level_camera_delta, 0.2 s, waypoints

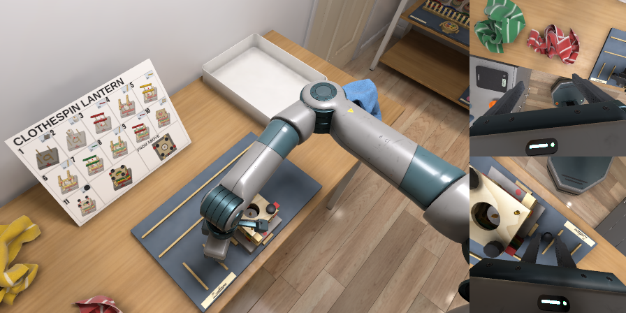R -9 855 276, 0 100 0, -27 0 -96, 36. L -271 594 -49, 0 100 0, 37 0 93, 128. Base. Camera 898, 2 83 56, 100 -3 0

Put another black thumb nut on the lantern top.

R500508500 L500500500500500500500 B500500500
